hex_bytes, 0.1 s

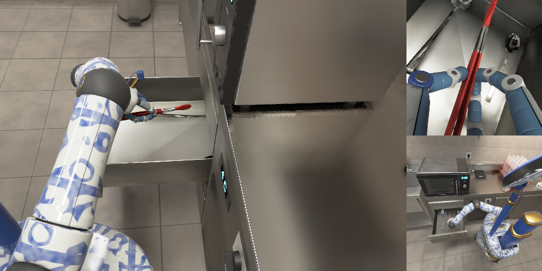R -111 799 736, 65 73 19, 18 9 -98, 5, tips 0 -17 144, 7 3 146, -5 4 145. Camera 965, 6 77 63, 100 -8 0

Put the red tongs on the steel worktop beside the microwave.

89D82C7157CA7F181CF83800800800800800800800800800
